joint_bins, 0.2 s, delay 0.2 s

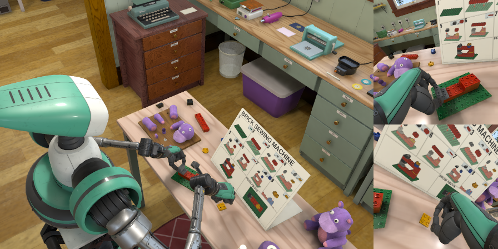R joints 25 46 -44 114 15 -77 64, 450 -203 53, 0 0 -100, 97 -24 0, 0, tips 17 39 106, 20 51 108, 6 44 68, -10 41 60, -22 40 55. L joints 14 31 -47 119 -4 -71 83, 412 43 52, 16 -35 -92, -95 -32 -4, 13, tips 16 -28 124, 16 -67 125, 7 -45 62, -10 -43 56, -22 -41 51. Torso joints 307. Base. Camera -124 -786 1254, 41 59 -69, 82 -58 -1

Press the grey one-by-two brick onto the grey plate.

128 128 128 128 128 128 128 0 128 128 128 128 128 128 128 128 128 128 128 128 128 128 128 127 128 128 128 127 129 128 0 128 128 128 128 128 128 128 128 128 128 128 128 128 128 128 128 128 128 128
